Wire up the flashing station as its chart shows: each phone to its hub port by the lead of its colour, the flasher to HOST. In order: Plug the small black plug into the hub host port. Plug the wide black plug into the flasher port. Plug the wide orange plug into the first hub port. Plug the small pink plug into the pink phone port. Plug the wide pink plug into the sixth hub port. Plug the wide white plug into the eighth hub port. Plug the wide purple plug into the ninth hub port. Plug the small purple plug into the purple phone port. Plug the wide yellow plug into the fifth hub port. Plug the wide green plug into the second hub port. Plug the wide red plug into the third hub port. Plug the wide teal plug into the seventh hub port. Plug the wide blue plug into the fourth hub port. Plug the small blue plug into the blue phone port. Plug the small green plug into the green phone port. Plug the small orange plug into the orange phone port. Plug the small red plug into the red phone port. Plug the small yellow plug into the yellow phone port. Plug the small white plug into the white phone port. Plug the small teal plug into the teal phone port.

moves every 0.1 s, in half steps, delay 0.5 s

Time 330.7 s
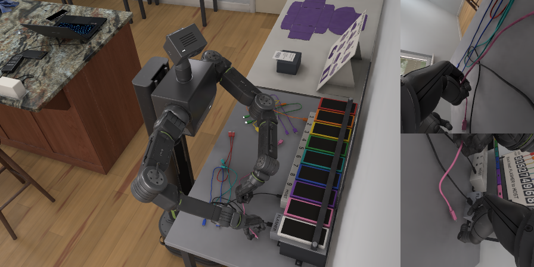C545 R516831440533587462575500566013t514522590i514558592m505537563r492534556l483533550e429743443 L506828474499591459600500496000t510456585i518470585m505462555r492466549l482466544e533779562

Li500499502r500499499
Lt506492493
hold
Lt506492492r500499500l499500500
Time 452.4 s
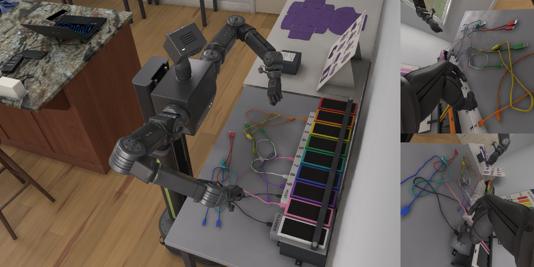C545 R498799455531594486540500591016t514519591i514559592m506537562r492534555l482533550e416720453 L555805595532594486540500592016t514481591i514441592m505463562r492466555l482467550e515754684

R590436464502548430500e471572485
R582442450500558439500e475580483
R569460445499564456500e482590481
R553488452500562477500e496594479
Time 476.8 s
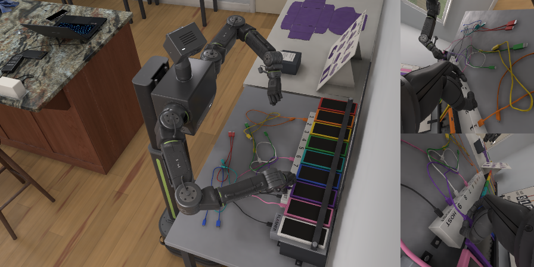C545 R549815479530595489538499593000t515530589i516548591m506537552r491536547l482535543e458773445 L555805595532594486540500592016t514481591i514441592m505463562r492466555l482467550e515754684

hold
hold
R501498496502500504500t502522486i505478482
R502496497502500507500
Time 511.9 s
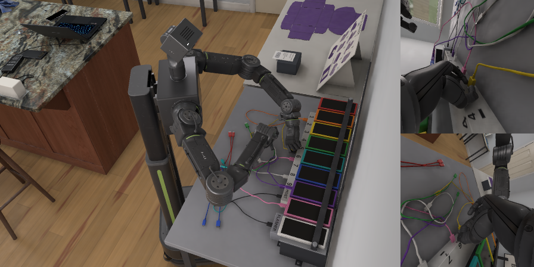C545 R541805530534594501496500600016t514519591i514559591m505537562r492534555l482533550e485763447 L571833542542587473553500585003t522472591i515449592m505463553r491463547l481464543e526778632

L495498503
L484502508500492497500t500502500i499497500e500490516
L471506511497486495500t500503500i499497500e501484528
L462508513496480492500t499506500i499494500m500500502r500501501l500501501
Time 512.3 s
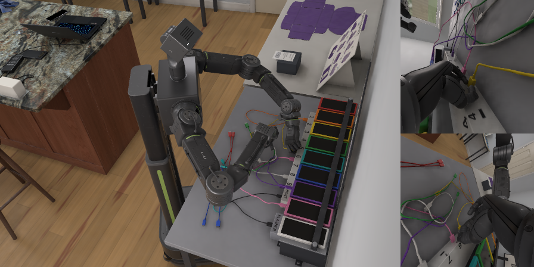C545 R541805530534594501496500600016t514519591i514559591m505537562r492534555l482533550e485763447 L571833542543587474553500585004t522472591i515449592m505463553r491463547l481464543e526778632

L460508515496478492500t496507500m500501505l500501502
L469506511497484495500t494505500m500500505r500501503l501501503
L481502505m500500505r500502506l501502505
Lt496501500m500500505l501501503
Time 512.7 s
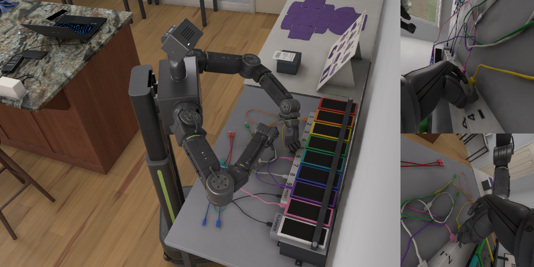C545 R541805530534594501496500600016t514519591i514559591m505537562r492534555l482533550e485763447 L569833543545586475550500587007t522474591i515446592m505463553r491463547l481464543e526776635

Lr500500503
Lm500500503r500500502l500500501
hold
Lt500495500i501506500m500500501r500501502l501501502
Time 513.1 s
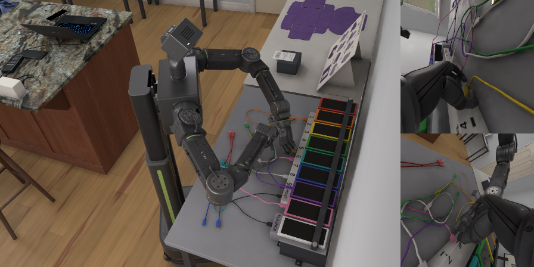C545 R541805530534594501496500600016t514519591i514559591m505537562r492534555l482533550e485763447 L564835545550584478541499591015t516480591i514442592m505463558r491465550l482466546e527772639

L497502500
Li501506500
Li501506499l500500501
Lt500498500i501506500
Li500506500
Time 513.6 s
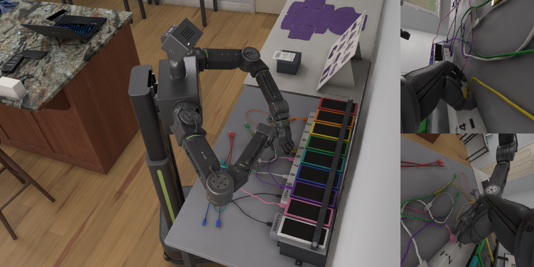C545 R541805530534594501496500600016t514519591i514559591m505537562r492534555l482533550e485763447 L564835545550584478540500591014t514480591i514442592m505463562r492466555l482467549e527772639

Lt500497500i500505500
Lt500497499i500506499
Lt500496499i501504499
Lt500496500
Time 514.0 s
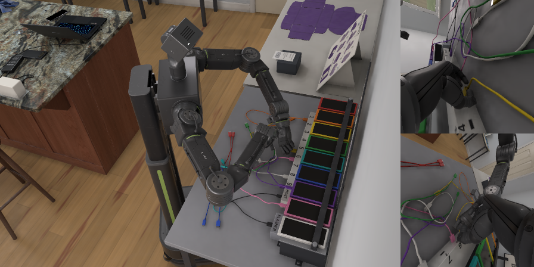C545 R541805530534594501496500600016t514519591i514559591m505537562r492534555l482533550e485763447 L564835545550584478540500591006t515475591i516451592m505463562r492466556l482468550e526773639

L497496500t500500499
L500494500t501494497i501507496m500500499r500500499l500500499
L503492500t501487493i502513491m500500497r500500497l501500498
L505490497t502483490i503516488
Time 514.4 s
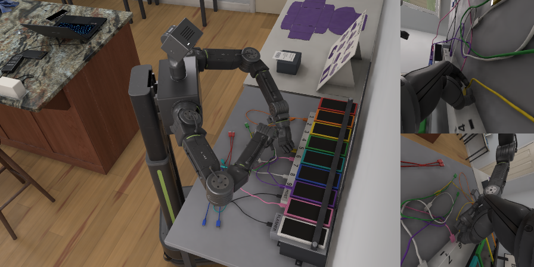C545 R541805530534594501496500600016t514519591i514559591m505537562r492534555l482533550e485763447 L564835545550584478540500591000t515472590i516456592m505463562r492467556l482468550e526773639

L509490495m500500497l501500498
L511494493i503515488m500500497r500500498l501500498
L512498494r500500498
L512506494t501484492i503514490m500500497r500500498l500500498
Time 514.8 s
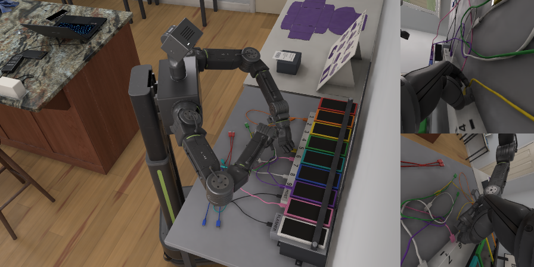C545 R541805530534594501496500600016t514519591i514559591m505537562r492534555l482533550e485763447 L564835544550584478541500591000t515471590i516457591m505463561r492466555l482468549e527772639

L514508496
L514508496m500500497r500500498l500500498
L515502497
L510494497
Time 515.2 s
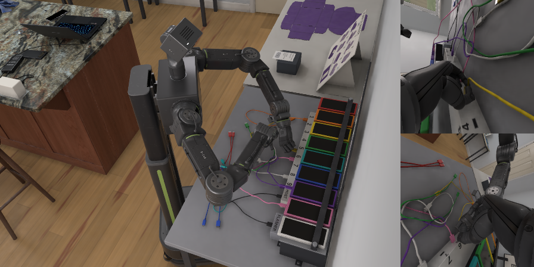C545 R540804530534594501496500600016t514519591i514559591m505537562r492534555l482533550e485763447 L565834544550584478540500591000t516470589i517459590m505463558r492467552l483467547e527772638

L510490497m500499498r500499498l500499499
L510494497
hold
hold
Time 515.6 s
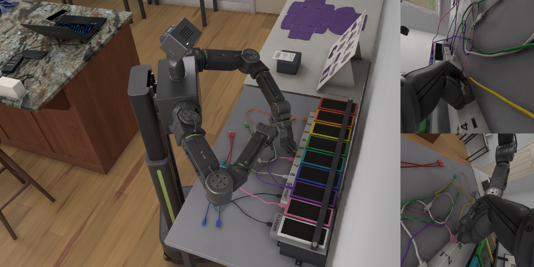C545 R541805530534594501496500600016t514519591i514559591m505537562r492534555l482533550e485763447 L566835543550584478541500591000t516470589i516459590m506463554r492467550l482467545e527774637

L502496501r500499499l500499499
L496496502t501490496i502507495m500500502r500499501l500500501
L495496503t499501501i499494500m500501503r500500503l501501502
R498500503500498500500 L492494504t499509502i498484501m500501508r500501507l500501504
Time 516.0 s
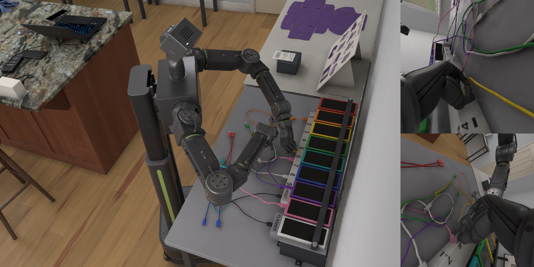C545 R540804530534594501496500600016t514519591i514559591m505537562r492534555l482533550e485763447 L566834543550584478541500591000t516470589i516459590m506462553r492466548l482466544e527774637

R492502514500490497500 L483480509t499511503i498483501m500501505e503478512
R485506532500478497500 L470462515t498512502i498487501l500500502
R479512560501458493500 L466434534500498503500t499505500i499495500m500500503l500500501
R472520585502440491500 L468412554502494504500t500501499r500500501l500500501
R466528605503424490500 L474394579504490508500i500501500l500500501
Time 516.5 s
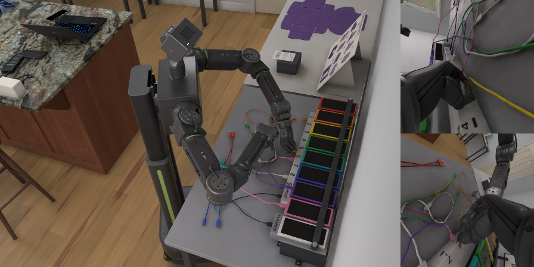C545 R541805530534594501496500600016t514519591i514559591m505537562r492534555l482533550e485763447 L566834544550584478540500591000t515470589i516455590m506463555r492466550l482467545e527773638

R460534619506414489500 L481386599504488511500l500500501e471426595
R456538623509408489500 L485396623504486514500t500499500l501500502e457434606
R457542626510404490500 L486416641504484514500e441448614
R457544626510404490500 L484440656504484514500e427466616
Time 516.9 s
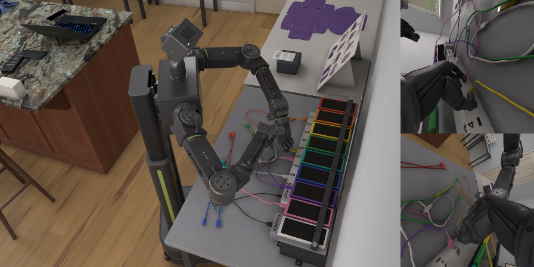C545 R539806536535593507481500598016t514519591i514559591m505537562r492534555l482533550e491766450 L562827547550584479540500592017t514482591i514440592m506464561r492466555l482467548e527766645

R457544626512404491500 L485460664503484515500
R458544625513404493500e578548637 L485474668503484515500
R458546622515406494500e576520646 L485480668503484515500
R461550612514410496500e570494644 L484488666504484514500
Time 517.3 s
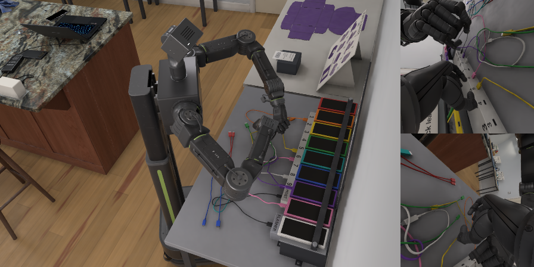C545 R533812555532591527437500578016t514519591i514559591m505537562r492534555l482533550e506776463 L559810564547587484533500594016t514481591i514441592m506463562r492466555l482467549e520754662

R465550597512420497500e561476639 L484498656504484514500
R475542574510436497500e545472614 L487506627504488511500
R483532550508456499500e529476586 L490512594503490510500
R490518525506474499500e516484551 L494510553
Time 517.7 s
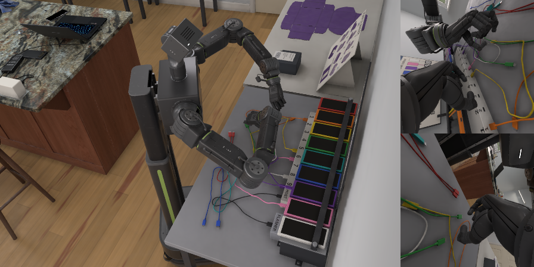C545 R526820577515587547405499532016t514519591i514559591m505537562r492534555l482533550e520784485 L557803590541590489524500597015t514480591i514441592m506463562r492466556l483467550e505752681

L496504525
R497502500
hold
hold
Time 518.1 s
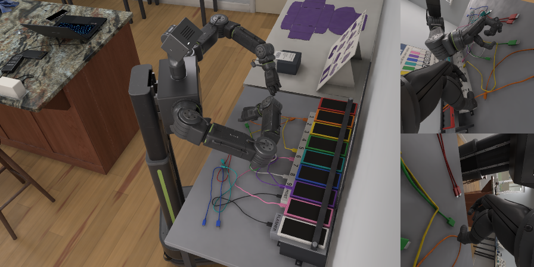C545 R520828593493584554401499488016t514519591i514559591m505537562r492534555l482533550e528780505 L555803615536593494516501599015t514480591i514441592m506463562r492466556l483467550e491753691

hold
hold
L498500496
L499500494
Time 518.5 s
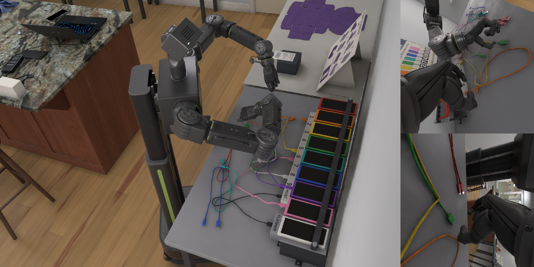C545 R519829595488583555402499480016t514519591i514559591m505537562r492534555l482533550e529779508 L554804620534594495514500599015t514480591i514441592m506463562r492466556l483467550e489754692

hold
L498498496
hold
hold
hold
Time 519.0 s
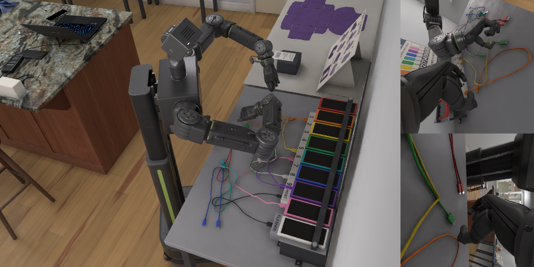C545 R519829595489583555402499480016t514519591i514559591m505537562r492534555l482533550e529779508 L554804620534594495514500599015t514480591i514441592m506463562r492466556l483467550e489754692

R498524496500496500500e503496510
R499548494498494499500e502502517
R499558494498494499500e498512519
R498552496e494518513
R498532496e495514509
Re499504504
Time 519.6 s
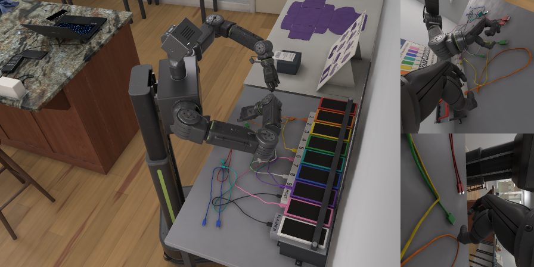C545 R519829595489583555402499480016t514519591i514559591m505537562r492534555l482533550e529779508 L554804620534594495514500599015t514480591i514441592m506463562r492466556l483467550e489754692

hold
hold
hold
Rt500503500i500497500
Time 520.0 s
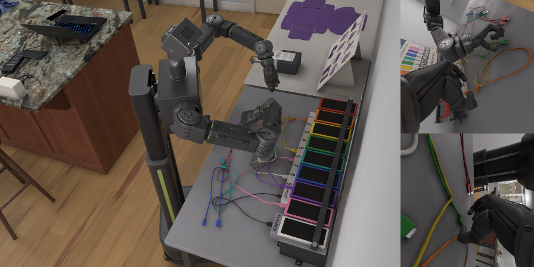C545 R519838595487583554403499477016t514519591i514559591m505537562r492534555l482533550e528781511 L554804620534594495514500599015t514480591i514441592m506463562r492466556l483467550e489754692

Rt501505500i501495500
hold
Ri501495500
Ri500495500
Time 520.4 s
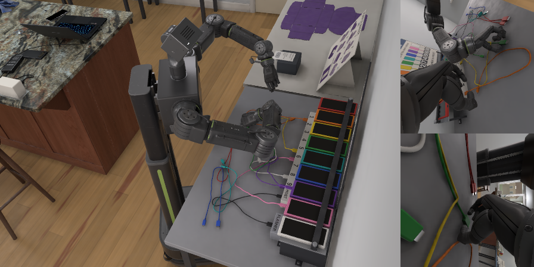C545 R519839595487583554403500477016t514520591i514559591m505537562r492534555l482533550e529781511 L554804620534594495514500599015t514480591i514441592m506463562r492466556l483467550e489754692

Rt500502500i500495500
Rt500502500i500495500
Rt500499500i500499500
Rt501509496i502491495m500500499r500500499l500500499
Rt503519489i504483488m500500497r500500497l500500498
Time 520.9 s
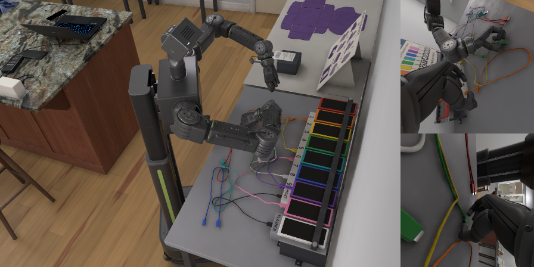C545 R519839595487583554403500477008t514524591i515553591m505537562r492534555l482533550e529781511 L554804620534594495514500599015t514480591i514441592m506463562r492466556l483467550e489754692

Rt503522487i504481486l501500498
Rt502518490i503483489m500500497l501500498
Rt502516492i503485491m500500497r500500498l501500498
Rt502515493i503485492r500500498
